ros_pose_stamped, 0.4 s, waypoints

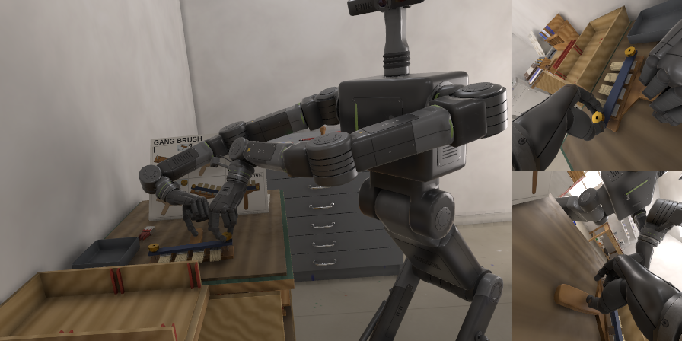R 464 -311 46, 1 47 -88, -72 61 32, 19, tips 15 23 124, 15 71 125, 6 43 74, -10 40 66, -22 39 60. L 448 -188 70, 0 1 -100, -92 -39 -1, 17, tips 14 -31 124, 23 -60 125, 6 -64 125, -10 -43 56, -22 -42 51. Base. Camera 822 660 473, -48 -84 -25, -85 52 -10
right_pose: {position: {x: 0.4643, y: -0.3114, z: 0.0458}, orientation: {x: -0.382, y: 0.892, z: 0.220, w: 0.099}}
right_gripper: {position: 0.0193}
right_thumb: {thumb_x: 0.0150, thumb_y: 0.0229, thumb_z: 0.1243}
right_index: {index_x: 0.0151, index_y: 0.0713, index_z: 0.1254}
right_middle: {middle_x: 0.0063, middle_y: 0.0431, middle_z: 0.0740}
right_ring: {ring_x: -0.0098, ring_y: 0.0405, ring_z: 0.0656}
right_little: {little_x: -0.0216, little_y: 0.0388, little_z: 0.0595}
left_pose: {position: {x: 0.4480, y: -0.1876, z: 0.0702}, orientation: {x: -0.834, y: 0.552, z: -0.001, w: 0.003}}
left_gripper: {position: 0.0168}
left_thumb: {thumb_x: 0.0138, thumb_y: -0.0305, thumb_z: 0.1243}
left_index: {index_x: 0.0230, index_y: -0.0603, index_z: 0.1250}
left_middle: {middle_x: 0.0064, middle_y: -0.0643, middle_z: 0.1255}
left_ring: {ring_x: -0.0103, ring_y: -0.0429, ring_z: 0.0559}
left_little: {little_x: -0.0219, little_y: -0.0417, little_z: 0.0506}
base: {forward: 0.0000, left: 0.0000, turn_left: 0.000}

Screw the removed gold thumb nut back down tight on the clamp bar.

right_pose: {position: {x: 0.4634, y: -0.3119, z: 0.0395}, orientation: {x: -0.379, y: 0.893, z: 0.221, w: 0.094}}
right_gripper: {position: 0.0332}
right_thumb: {thumb_x: 0.0200, thumb_y: 0.0088, thumb_z: 0.1253}
right_index: {index_x: 0.0150, index_y: 0.0714, index_z: 0.1253}
right_middle: {middle_x: 0.0063, middle_y: 0.0433, middle_z: 0.0742}
right_ring: {ring_x: -0.0099, ring_y: 0.0405, ring_z: 0.0657}
right_little: {little_x: -0.0214, little_y: 0.0388, little_z: 0.0595}
left_pose: {position: {x: 0.4511, y: -0.1860, z: 0.0679}, orientation: {x: -0.834, y: 0.552, z: 0.001, w: 0.003}}
left_gripper: {position: 0.0017}
left_thumb: {thumb_x: 0.0168, thumb_y: -0.0485, thumb_z: 0.1183}
left_index: {index_x: 0.0223, index_y: -0.0550, index_z: 0.1230}
left_middle: {middle_x: 0.0057, middle_y: -0.0537, middle_z: 0.1214}
left_ring: {ring_x: -0.0105, ring_y: -0.0432, ring_z: 0.0557}
left_little: {little_x: -0.0215, little_y: -0.0416, little_z: 0.0505}
